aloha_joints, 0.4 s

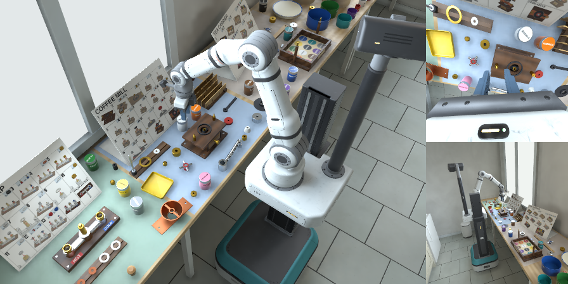R joints 85 19 115 0 46 -15, 101 -457 230, 0 0 -100, -94 -34 0, 30. Torso joints 595. Base. Camera 895 287 1410, -50 -37 -78, -60 80 0
[1.480, 0.327, 2.006, -0.006, 0.807, -0.253, 0.27, 0.595, 0.000, 0.000, 0.000]

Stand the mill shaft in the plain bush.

[1.302, 0.445, 1.844, 0.002, 0.848, -0.142, 0.27, 0.595, 0.000, 0.000, -0.001]
